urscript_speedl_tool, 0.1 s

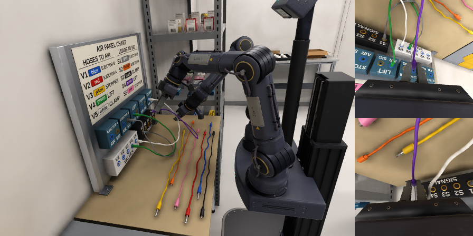R -39 502 1094, -56 72 40, -58 0 -81, 12. L -111 333 842, -57 82 -10, 16 0 -99, 12. Base. Camera 1441, -3 42 91, 100 7 0

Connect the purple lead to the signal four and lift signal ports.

speedl(in_tool([-0.124, 0.089, 0.116, -0.46, -0.04, -0.47]), a=5) # right
rq_move(255) # right
speedl(in_tool([-0.038, -0.215, 0.081, 0.37, -0.01, 0.51]), a=5) # left
rq_move(255) # left
set_base([0.000, 0.000, 0.00])
